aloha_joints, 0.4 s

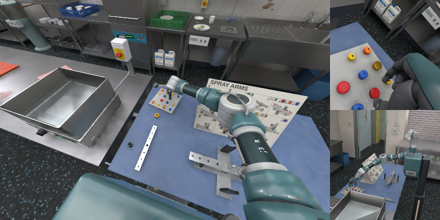R joints 77 -3 -104 53 -127 47 -119, 675 156 60, 2 0 -100, 96 26 2, 19, tips 15 23 124, 15 71 126, 6 44 74, -10 40 66, -21 39 59. Torso joints 794. Base. Head 18 54. Camera 125 21 646, 56 18 -81, 30 -95 0
[1.352, -0.045, -1.817, 0.922, -2.213, 0.823, -2.085, 0.20, 0.015, 0.023, 0.124, 0.015, 0.071, 0.126, 0.006, 0.044, 0.074, -0.010, 0.040, 0.066, -0.021, 0.039, 0.059, 0.794, 0.000, 0.000, 0.000, 0.306, 0.937]

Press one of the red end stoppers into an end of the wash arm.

[1.305, -0.049, -1.773, 0.890, -2.260, 0.820, -2.111, 0.20, 0.015, 0.023, 0.124, 0.015, 0.071, 0.126, 0.006, 0.043, 0.074, -0.010, 0.040, 0.066, -0.021, 0.039, 0.059, 0.793, 0.000, 0.000, 0.000, 0.306, 0.937]
